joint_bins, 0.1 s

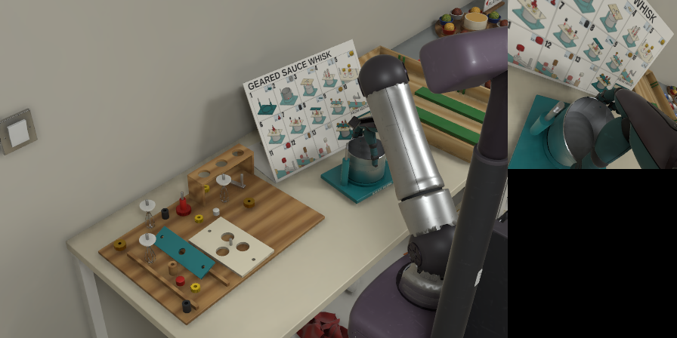R joints 24 50 -30 89 -97 -28 99, 522 -391 101, 0 -1 -100, 89 -46 0, 96, tips 15 -15 121, 20 109 122, 4 107 125, -12 103 122, -28 102 103. Torso joints 719. Base. Camera -365 906 1248, 57 -55 -62, -70 -71 -1

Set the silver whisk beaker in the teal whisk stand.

129 129 129 128 129 128 127 245 128 128 128 128 128 128 128 128 128 128 128 128 128 128 128 128 128 128 128
